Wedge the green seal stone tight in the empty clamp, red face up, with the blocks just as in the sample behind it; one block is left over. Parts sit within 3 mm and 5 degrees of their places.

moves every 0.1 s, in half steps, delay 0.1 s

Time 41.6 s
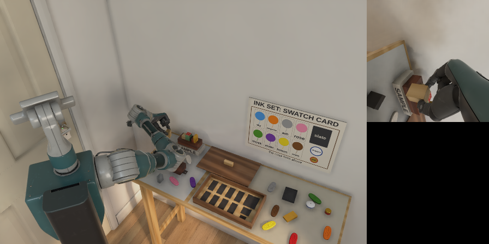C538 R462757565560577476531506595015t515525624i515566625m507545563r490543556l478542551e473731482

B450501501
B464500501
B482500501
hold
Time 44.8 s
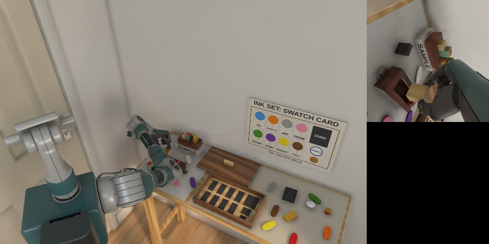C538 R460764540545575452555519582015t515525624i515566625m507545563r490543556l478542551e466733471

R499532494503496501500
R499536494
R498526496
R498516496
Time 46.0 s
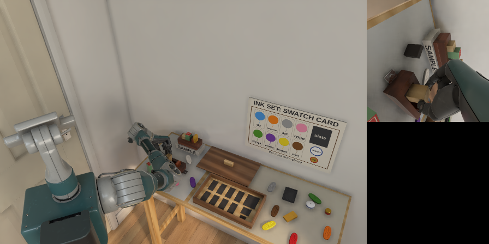C538 R460774539549577459554510584015t515525624i515565625m507545563r490543556l478542551e467739466

R492514493
R493512499504500498500
R492506502
R494504501
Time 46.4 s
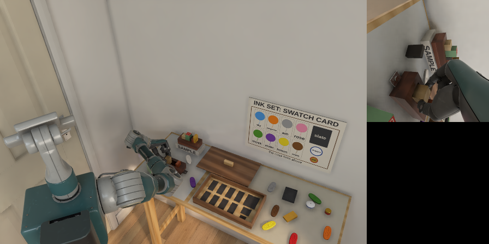C538 R459777539552578465554501584015t515525624i515565625m507545563r490543556l478542551e466740465

hold
R499502498
hold
hold
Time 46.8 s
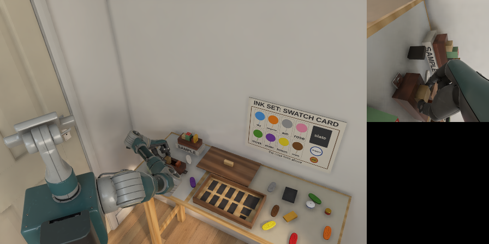C538 R459777539552578465554501584015t515525624i515565625m507545563r490543556l478542551e465740465

R498498496
Rt501508498i501492498
Rt500503499i500497499
Rt500499500i500501500
Rt500499500i500501500
Rt500498500i500502500
Rt500498500i500502500
Rt500494500i500507500m500499502r500499501l500499501
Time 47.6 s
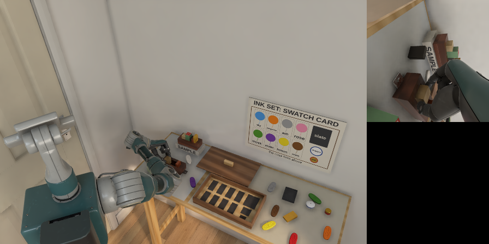C538 R459777539552578465554501584019t515523624i515568625m507545563r490543556l478542551e465740465

Rt500495500i500507500m500499506r500499502
Rt500497500m500498507r500498506l501498505
Rm499499507r500499504l501499503
Rm499500505r500499506l501499506
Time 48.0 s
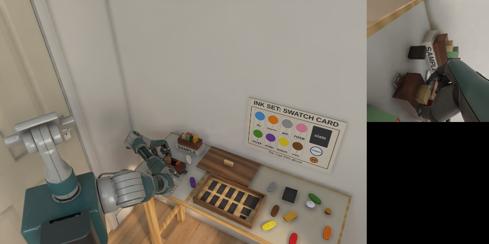C538 R459777539552578465554501584026t515518624i515575625m507543570r490541560l478540555e465740465

Rm500501504r500499505
Rl500499504
hold
Rr500500501
R499494498t500497500i500503500
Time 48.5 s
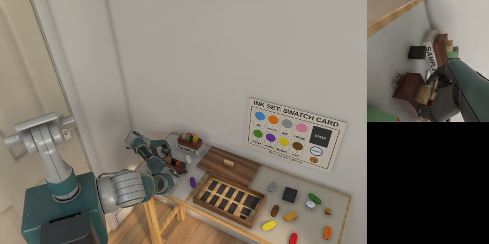C538 R459777539552578465554501584026t515518624i515575625m507544574r490540566l478539559e465740465

R497474495502500504500
R495454491507502510500
R493454486514506518500
R489468483517510525500
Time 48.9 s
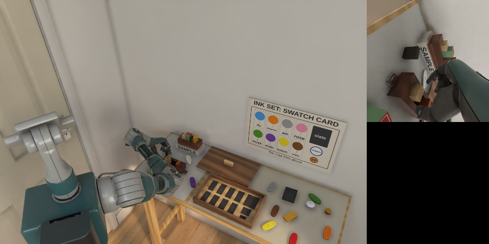C538 R458771538547583468555501583030t515516624i515578625m507544574r490540566l478539559e468740464

R488482481519510528500e522510477
R487486480522510529500
R487490480522510529500
R487490480522510529500
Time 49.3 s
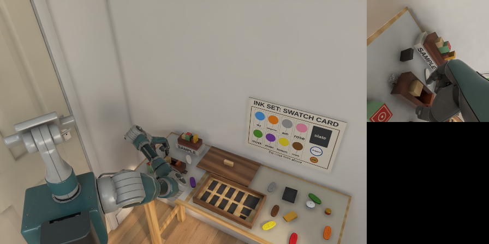C538 R455768535527594479561500579030t515516624i515578625m507544574r490540566l478539559e472743459

R487492480522510529500
R487492480524510528500
R487494480526510527500
R487494480525510525500
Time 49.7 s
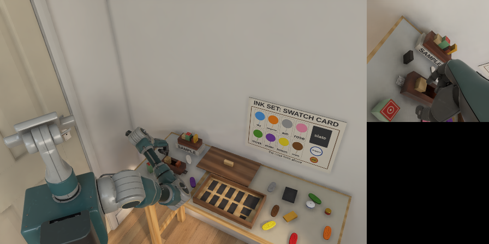C538 R451767532506600495566500575030t515516624i515578625m507544574r490540566l478539559e474748450

R486494478525510525500
R484496479525510525500
R486496478525508525500
R487498480526508525500
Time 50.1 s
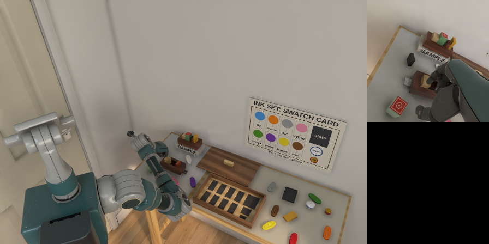C538 R448766528486598514572500570031t515516624i515578625m507544574r490540566l478539559e475753440

R486498478527510526500e504522439
R484500479529510525500
R484500479528510524500
R484504479528510524500
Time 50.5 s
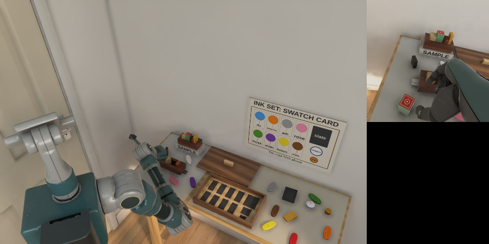C538 R444766525472589535577499564031t515516624i515578625m507544574r490540566l478539559e475758427

R484508479528510524500
R487512480527508522500
R491508487518506513500
R496502493507502505500
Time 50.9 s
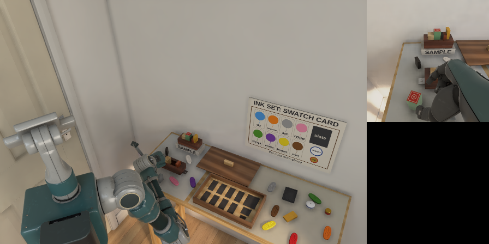C538 R442767523463579549580500560031t515516624i515578625m507544574r490540566l478539559e471762414

hold
hold
R491520509
R483536520
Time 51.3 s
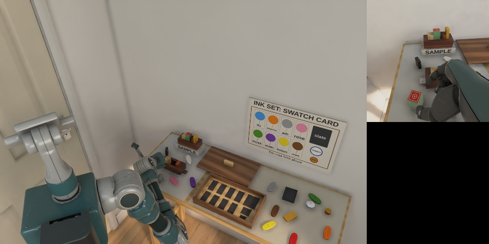C538 R442769524463579549580500560031t515516624i515578625m507544574r490540566l478539559e471762413

R481540524e486504512
R485532519e489502510
R489526513e492502506
R490520507e491504505
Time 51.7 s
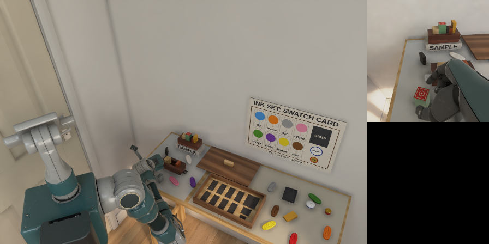C538 R439776528463579549580500560031t515516624i515578625m507544574r490540566l478539559e468763415

R493510504e496502505
hold
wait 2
Rt500505500i500495500
hold
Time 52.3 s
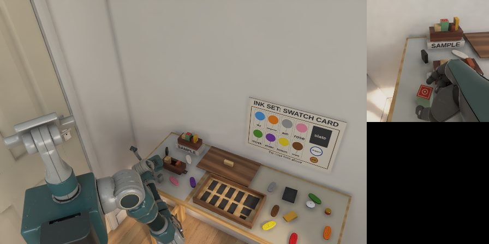C538 R438778529463579549580500560029t515516624i515577625m507544574r490540566l478539559e467763416

Rt500505500i500495500
Rt500504500i500495500
Ri500495500
Rt500503500i500495500
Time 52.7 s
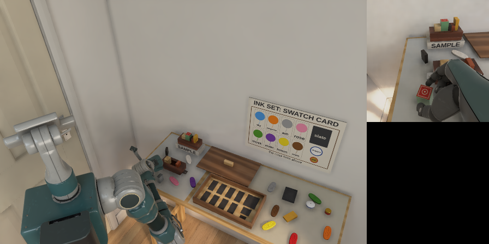C538 R438778529463579549580500560021t515522624i515571626m507544574r490540566l478539559e467763416

Rt500503500i500495500
Rt500503500i500495500
Rt500503500i500494500
Rt500504500i500500499
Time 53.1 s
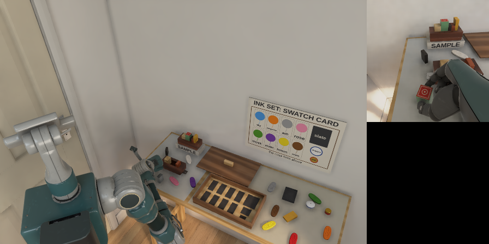C538 R438778529463579549580500560015t515525624i515566626m507544574r490540566l478539559e467763416

Rt500501500i500497499
Rt500505499i501492498m500500499r500500499l501500499
Rt501509498i502486497m500500497r500500497l501500497
Rt501512497i502486496
